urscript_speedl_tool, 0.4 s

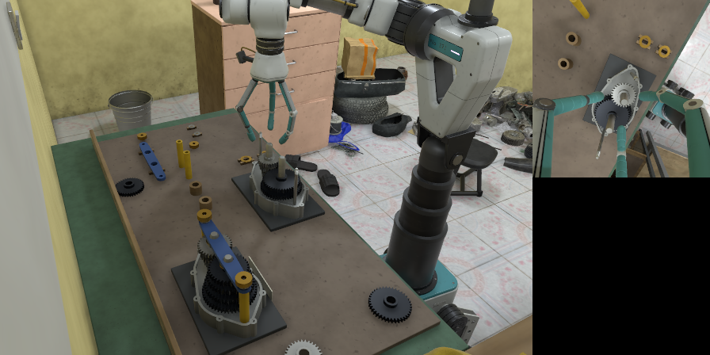R 12 537 946, 0 100 0, 93 0 37, 65, tips 0 -38 199, 34 19 199, -34 20 200. Base. Camera 1563, 1 57 82, 100 -1 0

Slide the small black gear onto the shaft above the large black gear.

speedl(in_tool([-0.001, 0.001, -0.024, 0.00, 0.00, 0.00]), a=5)
rq_move(160)
set_thumb([0.000, 0.000, 0.000])
set_index([0.000, 0.000, 0.000])
set_middle([0.000, 0.000, 0.000])
set_base([0.000, 0.000, 0.000])
